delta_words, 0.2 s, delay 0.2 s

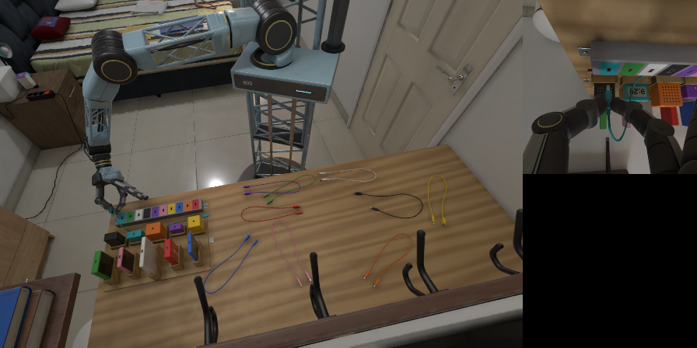R -663 921 504, 24 57 -78, 97 -6 26, 1, tips 0 -15 175, 30 121 160, 0 10 177, -30 126 155. Camera 1016, -3 81 58, 100 4 0

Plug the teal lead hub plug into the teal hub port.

R right 2 down 22 near 2 tipaway 0 close 1t500531483i500505496m500455468r500499501
